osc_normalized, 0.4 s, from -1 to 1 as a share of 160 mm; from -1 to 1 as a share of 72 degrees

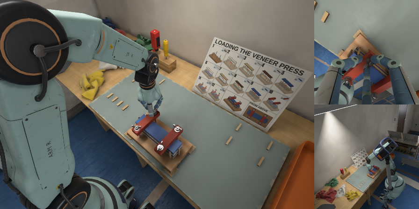R 379 57 152, -1 -1 -100, 20 -98 0, 25, tips 0 -20 147, 17 10 147, -18 11 147. Base. Camera 91 -270 741, 43 43 -79, 64 -76 -7

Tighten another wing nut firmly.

[0.042, -0.012, -0.001, -0.003, -0.006, -0.569, 0.66, 0.000, 0.000, 0.000, 0.000, 0.000, 0.000, 0.003, -0.008, -0.005, 0.000, 0.000, 0.000]
